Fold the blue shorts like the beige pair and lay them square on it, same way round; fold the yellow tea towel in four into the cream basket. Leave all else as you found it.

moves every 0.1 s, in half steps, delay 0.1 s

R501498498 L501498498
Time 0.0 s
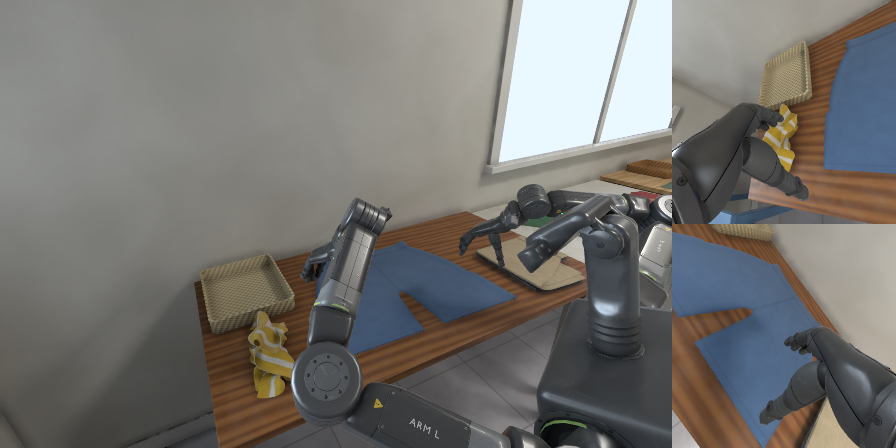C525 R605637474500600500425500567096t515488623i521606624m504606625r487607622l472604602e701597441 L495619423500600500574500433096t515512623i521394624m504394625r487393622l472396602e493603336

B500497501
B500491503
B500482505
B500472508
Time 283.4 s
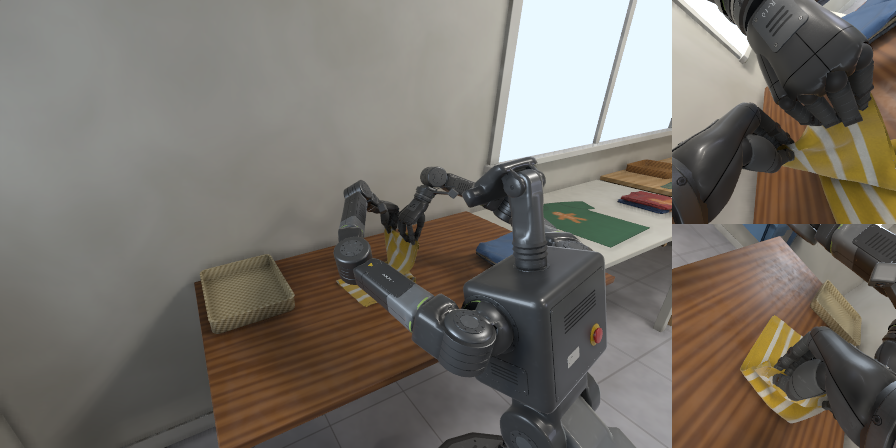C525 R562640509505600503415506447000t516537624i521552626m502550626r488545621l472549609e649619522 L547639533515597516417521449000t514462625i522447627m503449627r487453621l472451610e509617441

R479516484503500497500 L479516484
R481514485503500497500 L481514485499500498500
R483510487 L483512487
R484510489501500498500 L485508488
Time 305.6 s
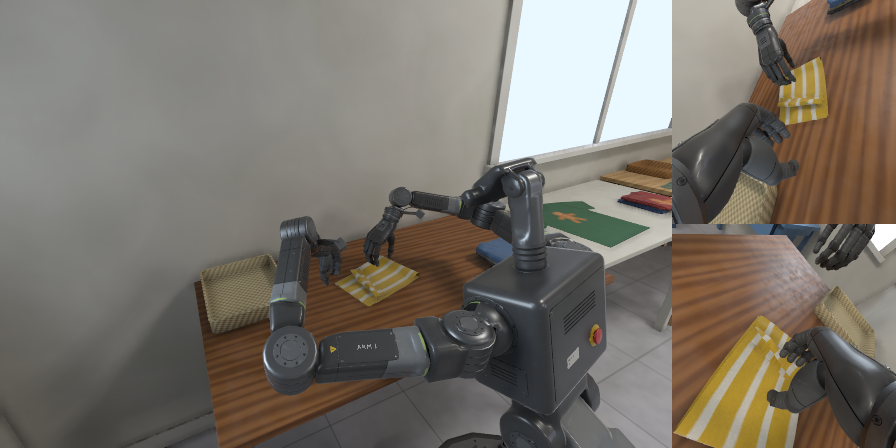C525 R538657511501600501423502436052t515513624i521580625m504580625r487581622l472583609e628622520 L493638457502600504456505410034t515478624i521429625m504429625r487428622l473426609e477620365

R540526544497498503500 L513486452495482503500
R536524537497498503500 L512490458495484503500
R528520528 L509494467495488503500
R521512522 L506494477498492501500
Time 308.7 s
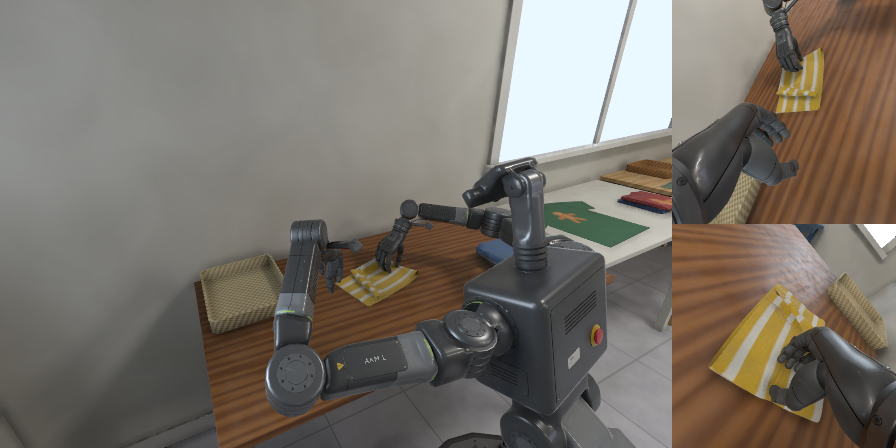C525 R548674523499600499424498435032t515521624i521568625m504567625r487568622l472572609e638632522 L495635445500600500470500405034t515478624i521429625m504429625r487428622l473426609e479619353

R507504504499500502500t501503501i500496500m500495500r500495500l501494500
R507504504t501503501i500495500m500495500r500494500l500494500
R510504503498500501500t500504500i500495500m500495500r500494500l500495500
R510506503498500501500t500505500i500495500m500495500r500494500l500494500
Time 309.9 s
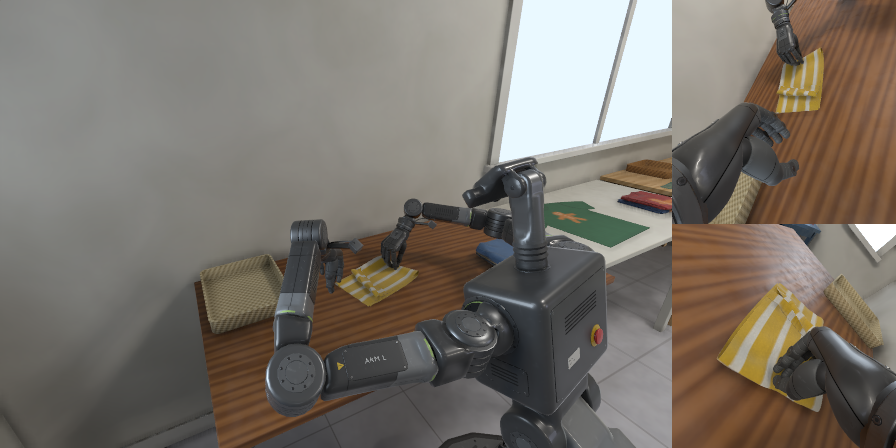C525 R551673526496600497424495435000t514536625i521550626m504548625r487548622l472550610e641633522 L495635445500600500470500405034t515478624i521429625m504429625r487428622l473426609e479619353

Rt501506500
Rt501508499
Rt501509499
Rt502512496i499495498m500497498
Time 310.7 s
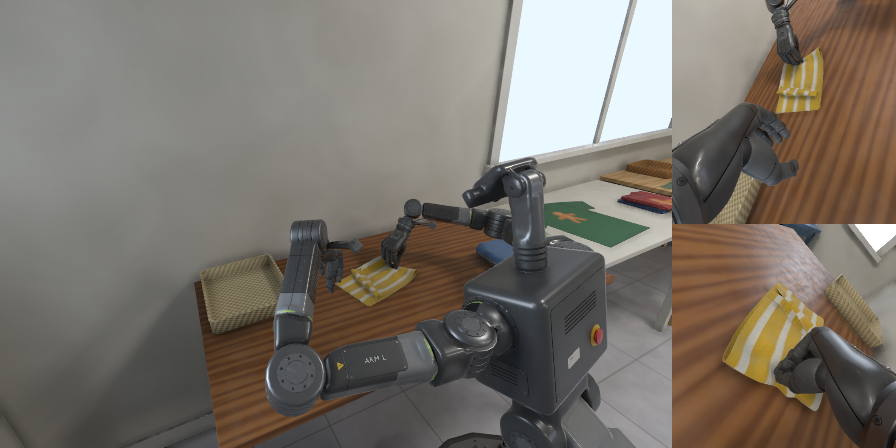C525 R551674526496600497424495435000t513542625i520547624m505547626r487547622l472549610e641633522 L495635445500600500470500405034t515478624i521429625m504429625r487428622l473426609e479619353

hold
hold
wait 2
R502490501t507533480i497482490m501491494r500502500l499502500
R502480501t504508495i500501499m500507499r499512501l498511502
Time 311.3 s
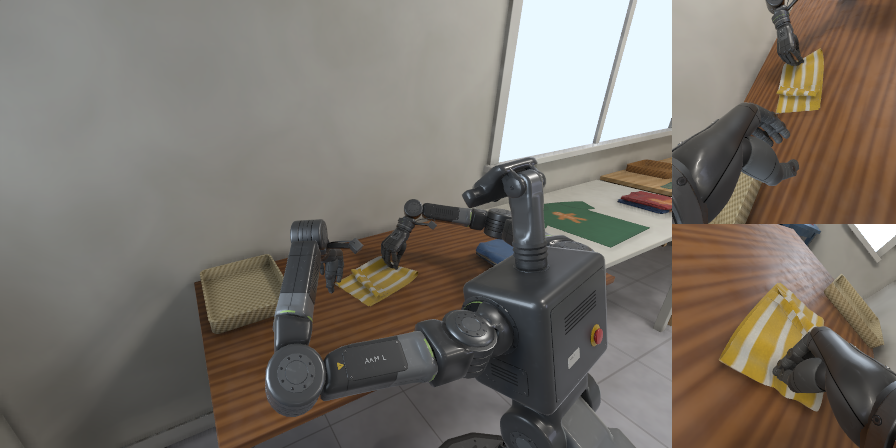C525 R551674526496600497424495435000t513546623i521546624m503548625r487548622l472549610e641634522 L495635445500600500470500405034t515478624i521429625m504429625r487428622l473426609e479619353

R502474501t503478501i500525502m500525501r499528501l498524501
R504476499t503467503i501530502m502528500r500528500l501529499
R504484499t502467503i500523501m501517500r501515499
R502490499t500483500i499513499m501511499r501509499l502510498
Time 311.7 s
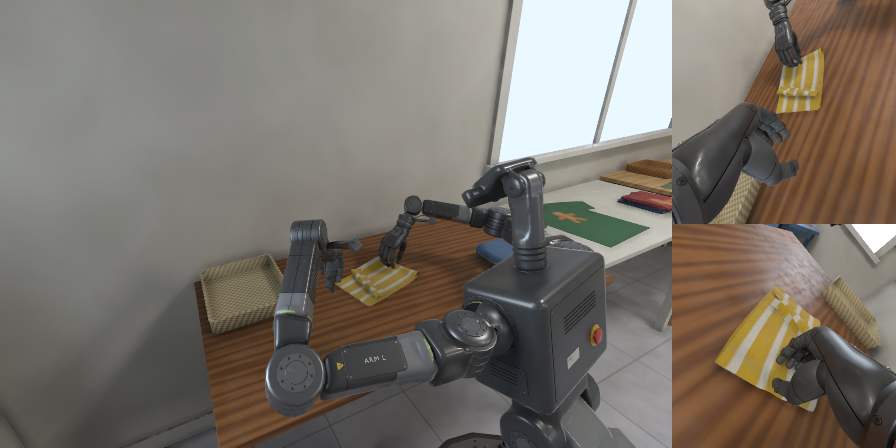C525 R551670526496600497425495435033t515525625i522572627m503573626r487575623l471577610e641632522 L495635445500600500470500405034t515478624i521429625m504429625r487428622l473426609e479619353

R502494501i499506499l501504499
R502494501t500498500
hold
R502496499
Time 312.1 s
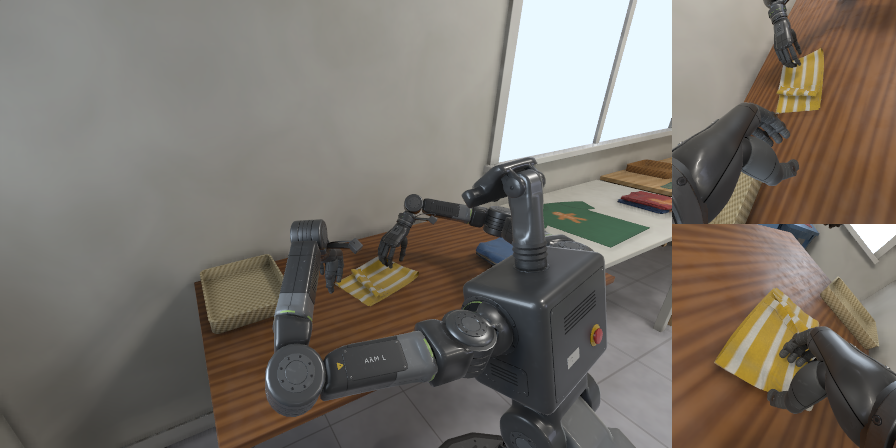C525 R551669526496600497425495435051t515514624i521580625m504580625r487581622l472583609e641632522 L495635445500600500470500405034t515478624i521429625m504429625r487428622l473426609e479619353

R502496499
hold
hold
R502496499
hold
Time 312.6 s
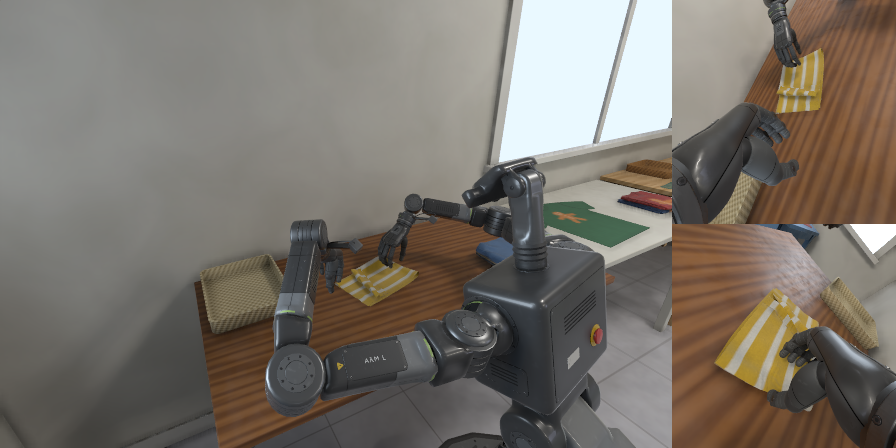C525 R551669526496600497424495435052t515513624i521580625m504581625r487581622l472583609e641631522 L495635445500600500470500405034t515478624i521429625m504429625r487428622l473426609e479619353

hold
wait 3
R503502503
R505508505
R505512505
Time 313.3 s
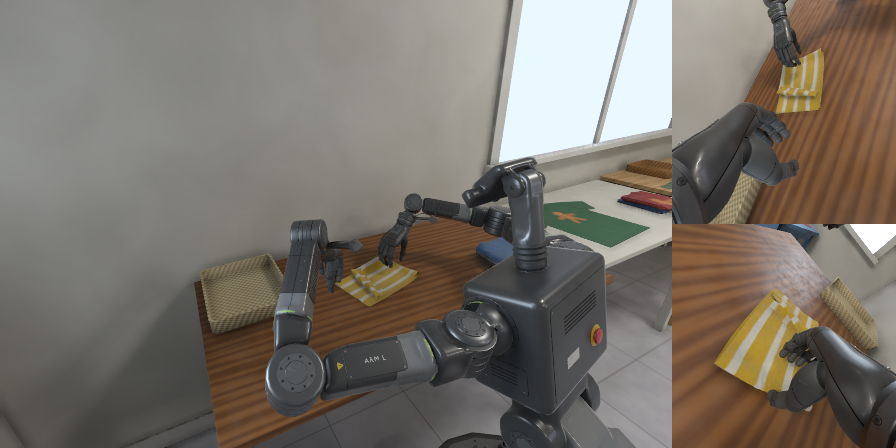C525 R551669526496600497424495435052t515513624i521580625m504581625r487581622l472583609e641631522 L495635445500600500470500405034t515478624i521429625m504429625r487428622l473426609e479619353

R505516505
R505518504
R504518501e502506499
R502516499e500502500
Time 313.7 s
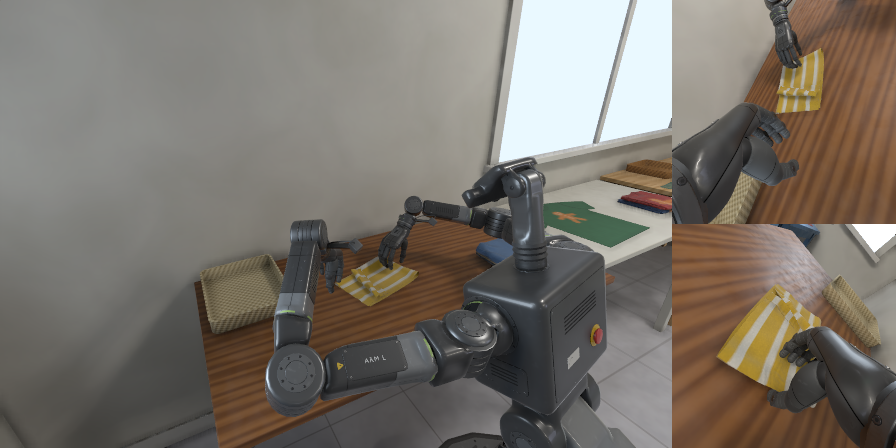C525 R552672527496600497424495435052t515513624i521580625m504581625r487581622l472583609e642633522 L495635445500600500470500405034t515478624i521429625m504429625r487428622l473426609e479619353

R502514499
hold
hold
hold
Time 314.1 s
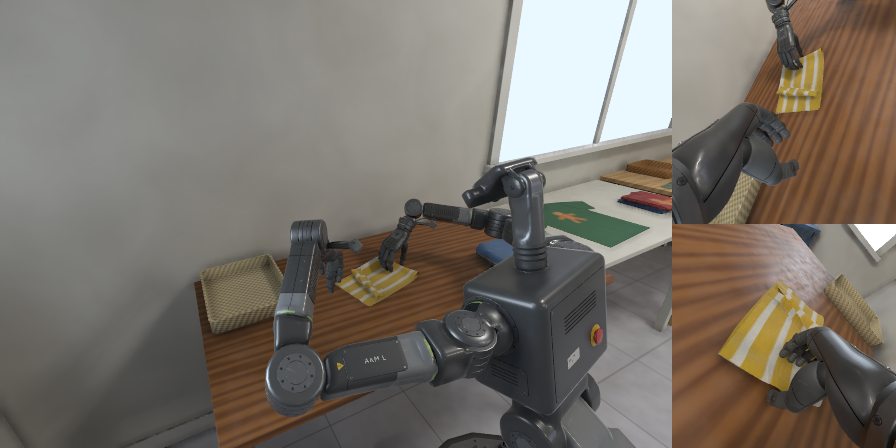C525 R552674527496600497424495435052t514513624i521580625m504581625r487581622l472583609e642633522 L495635445500600500470500405034t515478624i521429625m504429625r487428622l473426609e479619353

R501506498t501504500i500497500m500498500r500497500l500496500
R499506496498500501500t500506500i500495500m500495500r500495500l500494500
R497506495i500495500r500495500l500494500
R495506495t500506500i500495500m500495500r500494500l500494500
R496506493i500495500m500496500r500494500l500494500
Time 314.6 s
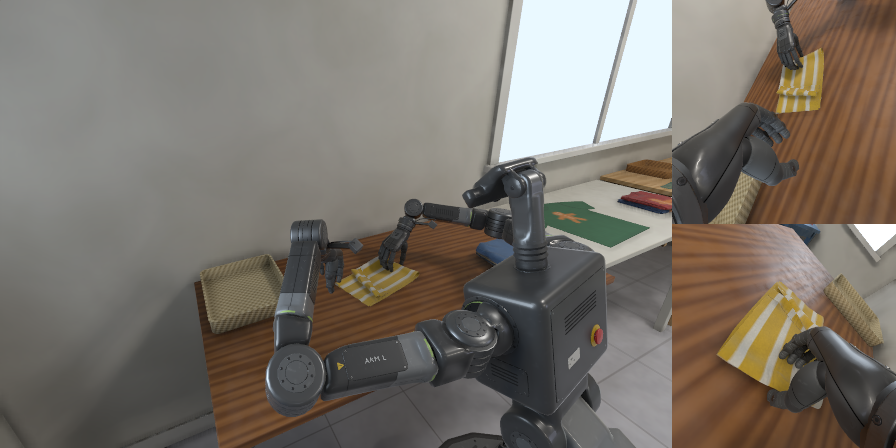C525 R551674527496600497424495435048t515514625i521576626m504577625r487577622l472577609e642633522 L495635445500600500470500405034t515478624i521429625m504429625r487428622l473426609e479619353

R496506493i500495500m500496500r500494499l500494500
R498506493497500503500t501501500i500494500m500496500r500494500l500494500
R497506495i500494500m500496501r500494500l500495500
R497506495497500503500i500494500m500496501r500495500l500495500
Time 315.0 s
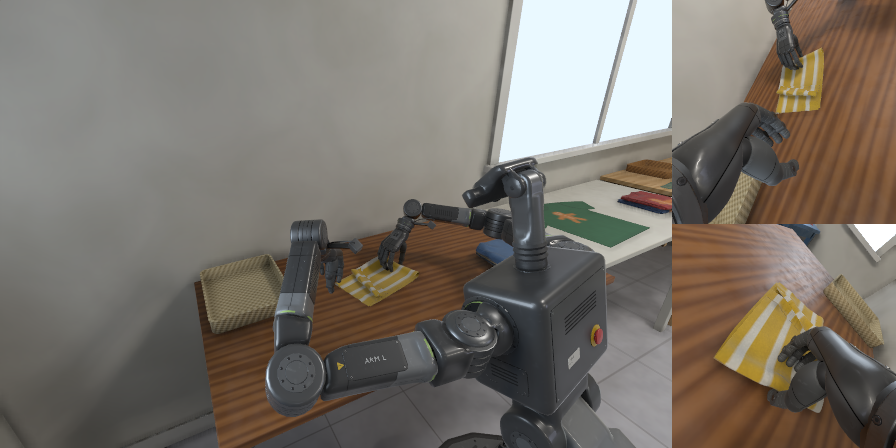C525 R550674526496600496424494435042t514514625i521571626m504572625r487569622l472570609e641633522 L495635445500600500470500405034t515478624i521429625m504429625r487428622l473426609e479619353

R498506493i500494500m500495500r500494500l500495500
R498506493497500503500t500503500i500494500m500494500r500494500l500495500
R498508493497500503500i500494500m500494500r500494500l501495500
R497508495497500503500i500493500m500494500r500494500l501495500
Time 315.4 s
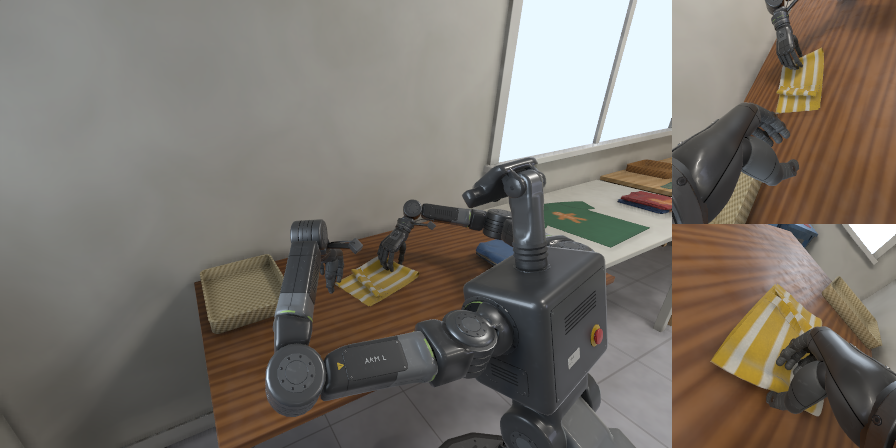C525 R549674525495600495424493435039t515511625i521563626m504566626r487561622l472563609e641634522 L495635445500600500470500405034t515478624i521429625m504429625r487428622l473426609e479619353

R498508493495500503500i500493500m500494500r500494500l500495500
R497508495495500505500i500493500m500494500r500494500l500496500
R497508495494500507500i500492499m500494499r500494500l500496500
R498508493494500507500i500492499m500494500r500494500l500495500
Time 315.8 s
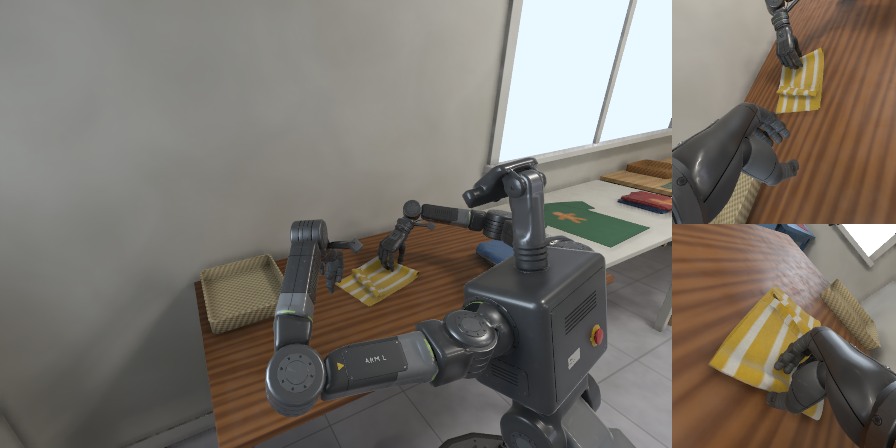C525 R548674524493600494424491435031t515511625i521555626m504558626r487554622l472557609e640635522 L495635445500600500470500405034t515478624i521429625m504429625r487428622l473426609e479619353

R498510493494500507500i500494499m500494500r500495499l500495500
Rm500494500l500495500
Rm500494499
Rt502526496i499493497m501496497
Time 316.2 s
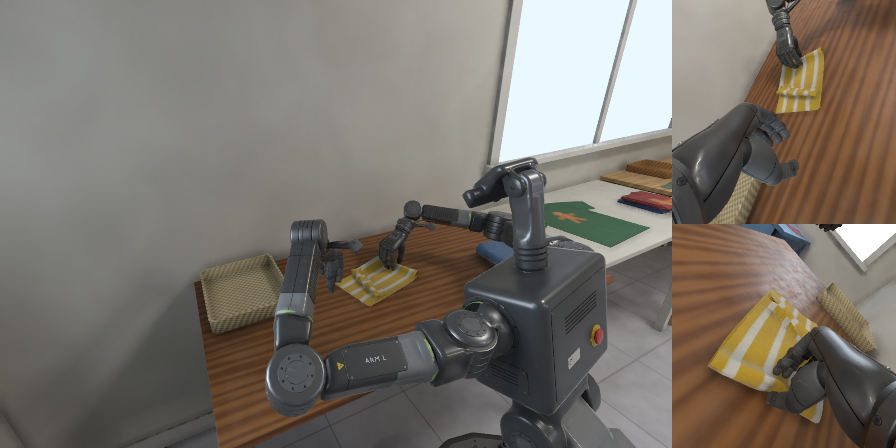C525 R548673524490599492425487436023t515511625i521547625m504551626r487547621l472551609e641636522 L495635445500600500470500405034t515478624i521429625m504429625r487428622l473426609e479619353

Rt503542489i497484492m501493495
Rt505551480i496479488m501490494
R501506498497500503500t505540482i497481489m501490495
Rt505541481m501489495
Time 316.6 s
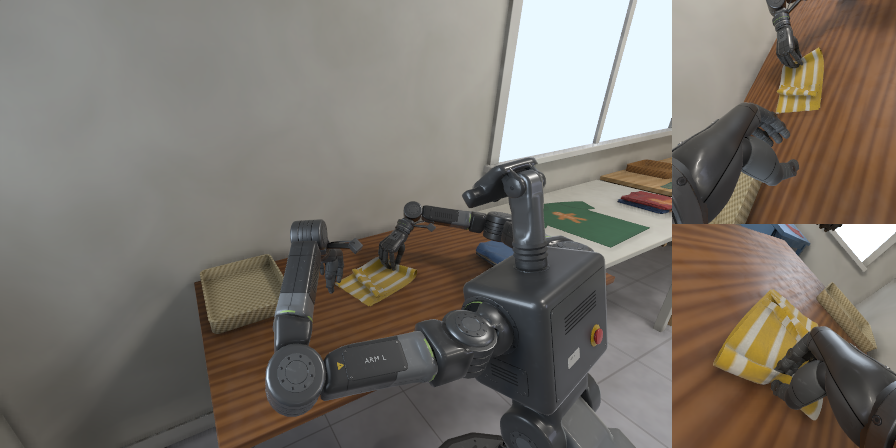C525 R547674524490599491425487436002t515528623i521543623m504546623r487547621l472549609e641636522 L495635446500600500470500405034t515478624i521429625m504429625r487428622l473426609e479619353

hold
Rt505542480
hold
Rt505542479
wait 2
R503504497
R503500497501500498500
R501492496501500496500
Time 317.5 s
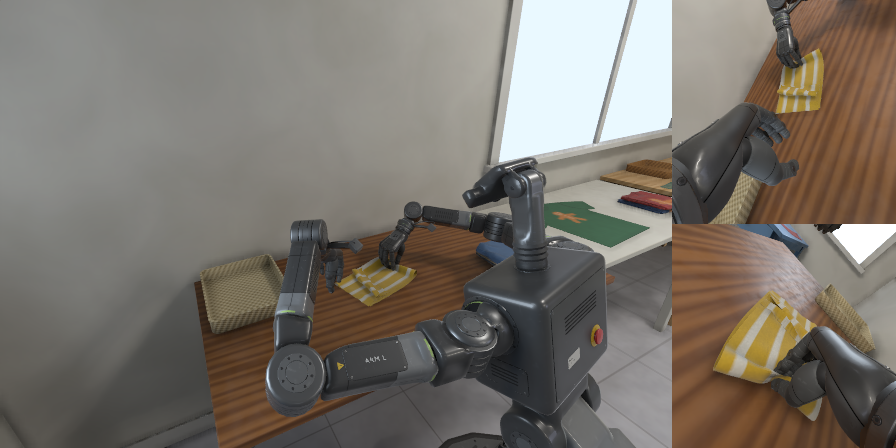C525 R547674524488599490425485436000t516529623i521544624m504545624r487547621l472549609e641637522 L495635445500600500470500405034t515478624i521429625m504429625r487428622l473426609e479619353

R501486496503500497500
R499478496503500497500t505542479
R501476496503500497500
R499472496503498497500
